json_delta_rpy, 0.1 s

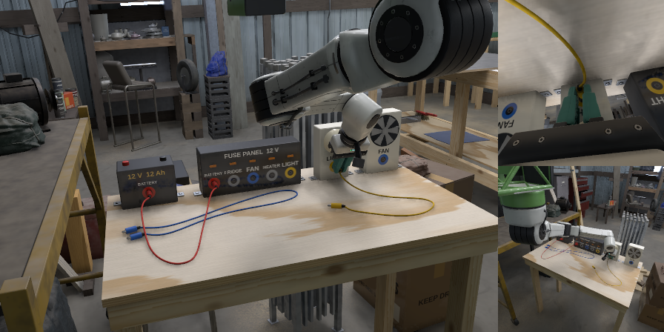R 957 -193 871, 57 -1 -82, 2 100 0, 12. Base. Camera -174 363 1318, 91 -23 -33, -26 -96 -5

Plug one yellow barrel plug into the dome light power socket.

{"arm": {"position": {"x": 4.1, "y": -0.3, "z": 0.7}, "rotation": {"roll": -0.1, "pitch": -0.3, "yaw": 0.0}, "grip": 0.00}}
